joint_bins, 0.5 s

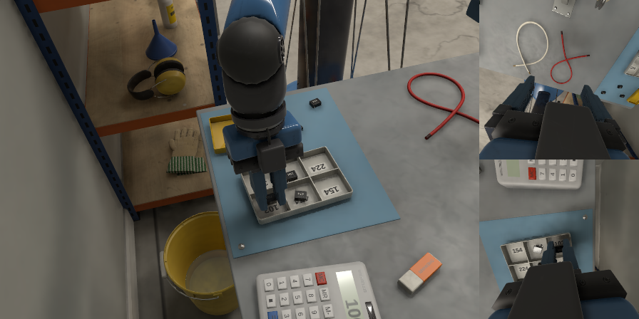R joints 30 38 46 6 -72 -28, 624 -502 33, 24 -2 -97, -6 -100 0, 17. L joints -34 40 74 0 -114 34, 554 -98 197, 0 0 -100, 0 -100 0, 94. Torso joints 766. Camera 953 -629 528, -63 17 -76, 34 94 -8

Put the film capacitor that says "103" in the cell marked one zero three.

128 131 114 128 139 127 87 128 128 128 128 128 128 255 128
